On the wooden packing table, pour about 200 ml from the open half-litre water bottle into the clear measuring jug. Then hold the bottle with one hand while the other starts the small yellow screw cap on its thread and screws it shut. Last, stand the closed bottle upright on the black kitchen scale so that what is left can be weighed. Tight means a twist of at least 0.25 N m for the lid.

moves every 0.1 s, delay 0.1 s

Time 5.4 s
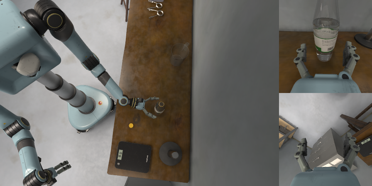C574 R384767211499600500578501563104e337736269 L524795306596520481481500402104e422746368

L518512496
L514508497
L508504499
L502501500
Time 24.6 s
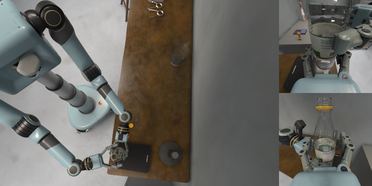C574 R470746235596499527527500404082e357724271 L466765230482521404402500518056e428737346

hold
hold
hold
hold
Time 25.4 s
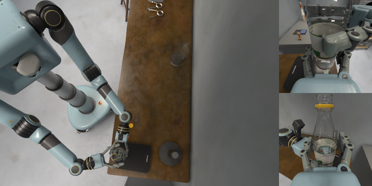C574 R471746235596500527527500404071e359722270 L466765230482521404402500518056e428737346

hold
hold
hold
R500500500500500500494 L500498501500500500500
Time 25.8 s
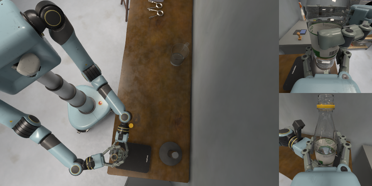C574 R471746235596500527527500404060e359722270 L466765230482521404402500518056e428737346

hold
R499500500
hold
hold
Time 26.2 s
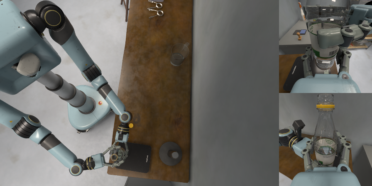C574 R472746235596500527527501404058e359722270 L466765230482521404402500519056e428737346

hold
L500499501500500500514
hold
hold
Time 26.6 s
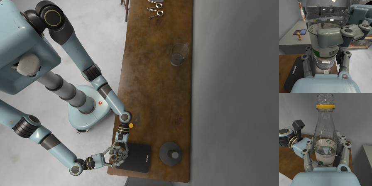C574 R472746235596500527527501404058e359722270 L466765230482521404402501519057e428737346

hold
hold
hold
L501500507
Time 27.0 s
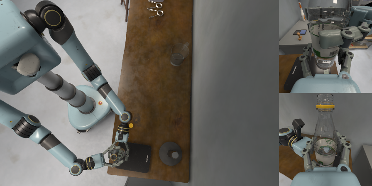C574 R471746235596500527527500404057e359722270 L466765230482521404402500519076e428737346

L503500518
L506501532
L509502544501500500500
L510507544506500500500
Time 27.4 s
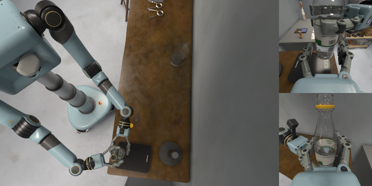C574 R471746235596500527527500404057e359722270 L468765240482522404402500518076e427740353

L511515533513501499500
L511520521517500498500
L511521514519499498500
L510520512519499498500
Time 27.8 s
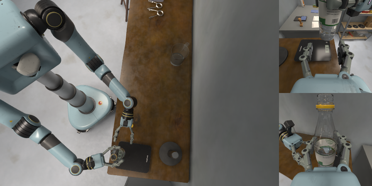C574 R471746235596500527527500404056e359722270 L473772253483540410402498518076e429743364

L510519512519499498500
L509517512519498497500
L507516511519498497500
L506516511518498497500
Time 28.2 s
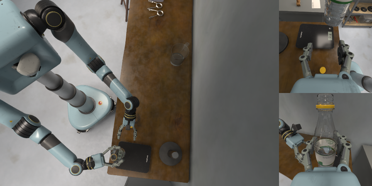C574 R471746235596500527527500404056e359722270 L477780259486564425401496515076e432741361

L505515511518498498500
L505515512519498498500
L505514511519497497500
L503514512519497497500
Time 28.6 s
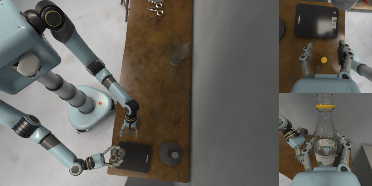C574 R471746235596500527527500404056e359722270 L479787264490583445401496511076e433739356

L503513513519497498500
L503513513519497498500
L503512514519497498500
L503512514518497497500
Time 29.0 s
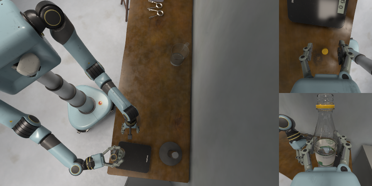C574 R471746235596500527527500404056e359722270 L481793269495595470400496506076e433736348

L502511515518497497500
L502508515516498497500
L501505512513499497500
L501503508509499498500
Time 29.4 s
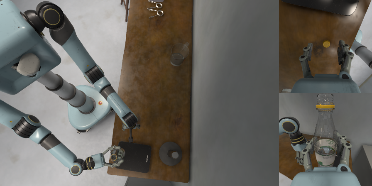C574 R471746235596500527527500404056e359722270 L482798276499600494400499502076e433732341

hold
hold
hold
hold
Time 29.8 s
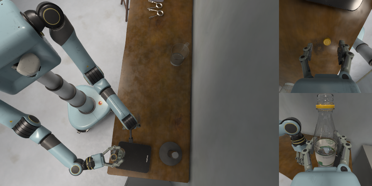C574 R471746235596500527527500404056e359722270 L482798277500600500400500501076e434730339

hold
L498504501500500500476
L497508503
L496513505
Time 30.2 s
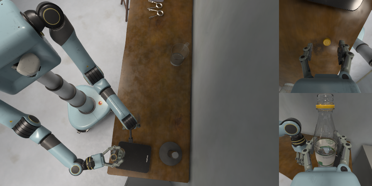C574 R471746235596500527527500404056e359722270 L482799277500600500400500501076e433730339

L496516505
L497517504
L498514502
L499511501
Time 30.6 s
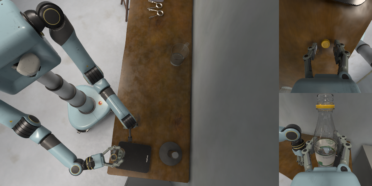C574 R471746235596500527527500404056e359722270 L480806279500600500400500501052e433731340

L499508500
L500504500
hold
hold
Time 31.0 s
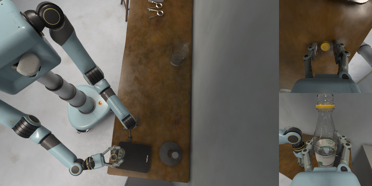C574 R471746235596500527527500404056e359722270 L480810279500600500400500501052e433730339

hold
L499499501500500500471
hold
hold
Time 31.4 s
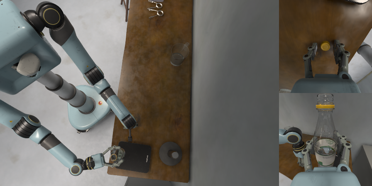C574 R471746235596500527527500404056e359722270 L480809279500600500400500501048e433730339

hold
hold
hold
hold
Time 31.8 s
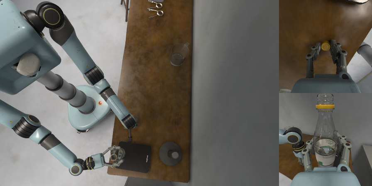C574 R471746235596500527527500404056e359722270 L480809279500600500400500501030e433730339

L500499500500500500490
hold
hold
hold
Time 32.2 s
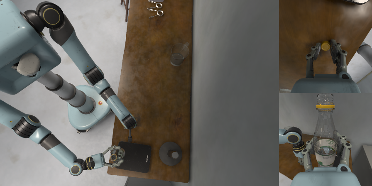C574 R471746235596500527527500404056e359722270 L480809279500600500400500501030e433730339

hold
hold
L500488500
L500474499
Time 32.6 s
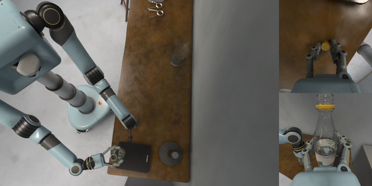C574 R471746235596500527527500404056e359722270 L480809279500600500400500501030e433730339

R499500501 L501462493500499501500
L503456486500498501500
R499501500 L506451481500497501500
L507451479501497502500
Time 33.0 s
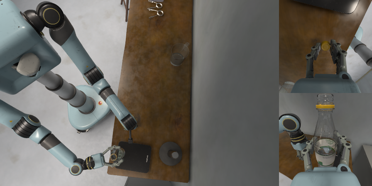C574 R471746235596500527527500404056e359722270 L482795276499600500400499500030e433730338

L507451479
R499499501 L506451479500498501500
L506450480
R499500501 L506450480
